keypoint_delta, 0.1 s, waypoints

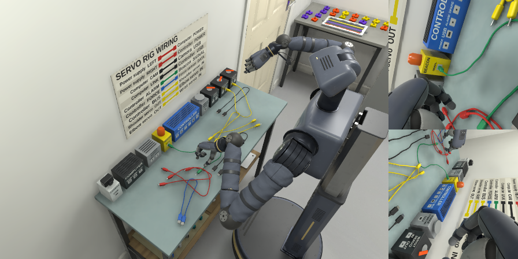R 287 900 1280, -53 75 40, -59 2 -80, 9, tips 15 30 124, 15 64 126, 6 43 74, -10 40 66, -21 38 59. L 39 1097 826, -39 87 -32, 63 -1 -78, 25, tips 15 -20 124, 15 -77 126, 6 -44 74, -10 -40 66, -22 -39 60. Base. Camera 1172, 0 73 68, 100 0 0

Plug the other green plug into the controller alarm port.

R499500501504500503498500496t499500500i500500500m500500500r500500500l501500499 L497525507483478478490478457t500490498i501513498m500500499r500500499l501500499 B500500499
